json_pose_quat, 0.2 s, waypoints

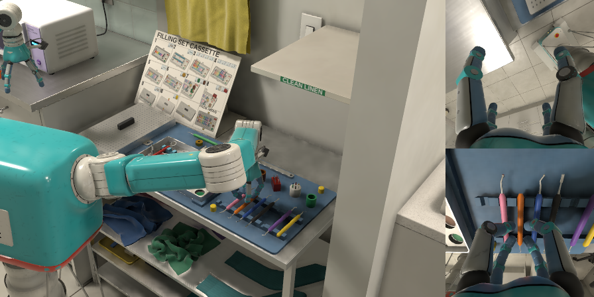R 341 -543 807, 0 0 -100, -89 -45 -1, 24, tips 0 -18 123, 19 0 123, 0 18 123, -18 0 123. L 410 249 1010, 0 0 -100, 0 -100 0, 126, tips 0 73 123, 73 0 123, 0 -73 123, -73 0 123. Base. Camera -861 -921 1789, 78 29 -55, 35 -94 0
{"right": {"position": [0.341, -0.543, 0.807], "rotation": [0.002, -0.852, 0.524, -0.001], "gripper": 0.024, "thumb": [0.000, -0.018, 0.123], "index": [0.019, 0.000, 0.123], "middle": [0.000, 0.018, 0.123], "ring": [-0.018, 0.000, 0.123]}, "left": {"position": [0.410, 0.249, 1.010], "rotation": [0.000, -1.000, 0.000, 0.000], "gripper": 0.126, "thumb": [0.000, 0.073, 0.123], "index": [0.073, 0.000, 0.123], "middle": [0.000, -0.073, 0.123], "ring": [-0.073, 0.000, 0.123]}, "base": [0.000, 0.000, 0.000]}

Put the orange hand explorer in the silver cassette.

{"right": {"position": [0.342, -0.544, 0.798], "rotation": [0.002, -0.850, 0.527, -0.001], "gripper": 0.023, "middle": [0.000, 0.019, 0.123]}}
